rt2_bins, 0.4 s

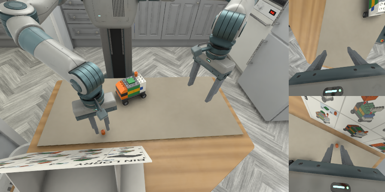R 740 -21 51, 0 0 -100, 30 -95 0, 30. L 651 369 157, 0 0 -100, -90 -43 0, 90. Base. Camera 1064 92 594, -67 9 -74, 8 100 5

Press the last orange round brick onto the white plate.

0 128 128 115 128 128 128 255 128 128 128 128 128 128 77 128 128 128
